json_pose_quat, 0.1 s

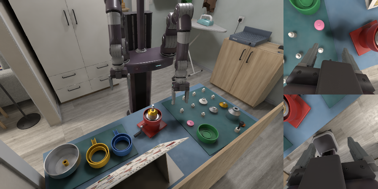R 310 -244 211, 14 -3 -99, -21 -98 0, 94. L 461 97 129, 40 -9 -91, -22 -98 0, 70. Base. Camera 1025 -317 740, -74 21 -64, 29 96 -1
{"right": {"position": [0.310, -0.244, 0.211], "rotation": [0.008, 0.992, -0.104, 0.072], "gripper": 0.094}, "left": {"position": [0.461, 0.097, 0.129], "rotation": [0.025, 0.971, -0.108, 0.210], "gripper": 0.070}, "base": [0.000, 0.000, 0.000]}

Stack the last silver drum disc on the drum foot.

{"right": {"rotation": [0.009, 0.992, -0.104, 0.072]}, "left": {"position": [0.465, 0.156, 0.118], "rotation": [0.010, 0.977, -0.040, 0.211]}}
